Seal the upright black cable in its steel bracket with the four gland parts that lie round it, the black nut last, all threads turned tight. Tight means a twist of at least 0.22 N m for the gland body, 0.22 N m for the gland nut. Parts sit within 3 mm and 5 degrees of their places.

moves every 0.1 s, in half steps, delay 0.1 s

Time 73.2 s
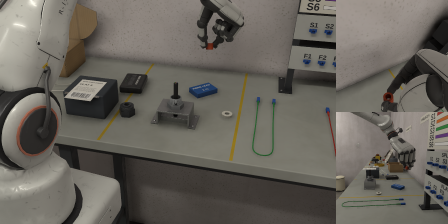C531 R534603522478595521590511541007t522546676i522585678m509564589r485560580l469560573e471504410

R472478407511474504500
R475488415509478505500
R476494417509478507500
R476496419511480506500
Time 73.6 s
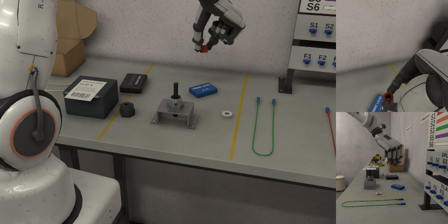C531 R528599503473593524581508558007t522546676i522585678m509564589r485560580l469560573e466493392

R476498421511482506500
R476500421511482506500
R476504419512480508500
R476504417514480510500
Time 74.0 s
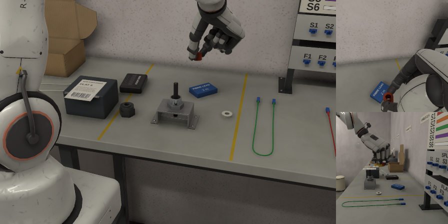C531 R522598487467590529572504569007t522546676i522585678m509564589r485560580l469560573e461489380

R474506411514478512500
R471508405514476512500
R475508425512480512500
R481506448508486511500
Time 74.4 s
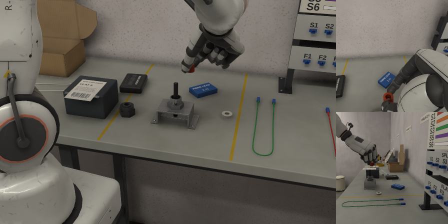C531 R517599469457584533560500580007t522546676i522585678m509564589r485560580l469560573e458488373

R490504475
hold
hold
hold
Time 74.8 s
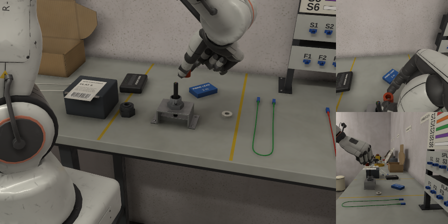C531 R515600464453582533557500582007t522546676i522585678m509564589r485560580l469560573e459488372

hold
hold
hold
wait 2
R488508502508502499500
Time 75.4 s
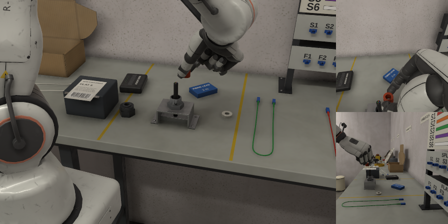C531 R515600464453582532557500582007t522546676i522585678m509564589r485560580l469560573e459488372

R477516506516504497500
R469522507522506496500
R467522508524508496500
R479522506516506497500
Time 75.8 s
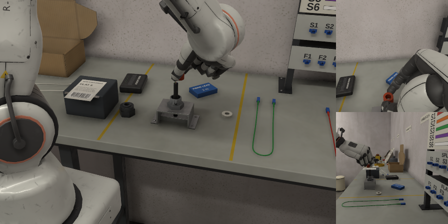C531 R510603466456579543559489580007t522547676i522585678m509564589r485560580l469560573e459488372

R491518506508502499500
R499512506
R501510504
R501510504
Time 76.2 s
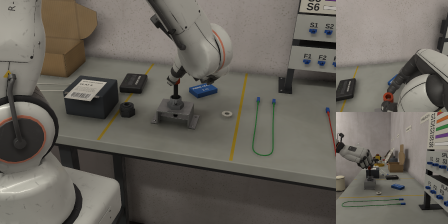C531 R508607468457577548560484578007t522547676i522585678m509564589r485560580l469560573e461488373

R501508504
R501506504494500501500
R501504504488498502500
R499504506486496502500
